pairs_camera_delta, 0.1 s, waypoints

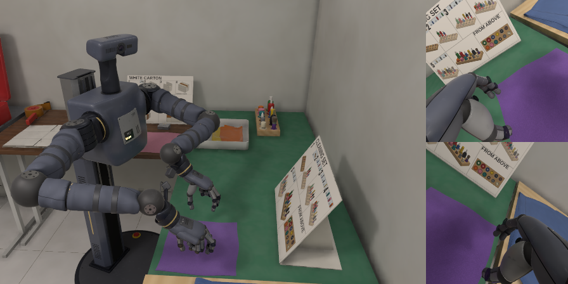R -53 319 1040, 5 84 54, 100 0 -9, 61, tips 15 9 125, 23 84 126, 6 84 125, -10 40 66, -22 39 59. L -37 228 1219, 3 94 35, -100 -1 10, 60, tips 15 -9 125, 24 -84 126, 6 -84 125, -10 -40 66, -22 -39 60. Base. Camera 842, -1 -89 -45

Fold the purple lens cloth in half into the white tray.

R: position x=+1 y=+25 z=+15 rotation rx=-0.1 ry=+0.6 rz=+0.6 thumb thumb_x=+0 thumb_y=+0 thumb_z=+0 index index_x=+0 index_y=+0 index_z=+0 middle middle_x=+0 middle_y=+0 middle_z=+0 ring ring_x=+0 ring_y=+0 ring_z=+0 little little_x=+0 little_y=+0 little_z=-1 | L: position x=+2 y=+26 z=+16 rotation rx=+0.0 ry=+0.4 rz=+0.5 grip=+1 thumb thumb_x=+0 thumb_y=+0 thumb_z=+0 index index_x=+0 index_y=+0 index_z=+0 middle middle_x=+0 middle_y=-1 middle_z=+1 ring ring_x=+0 ring_y=+0 ring_z=+0 little little_x=+0 little_y=+0 little_z=+0 | base forward=+0 left=+0 turn_left=+0.0
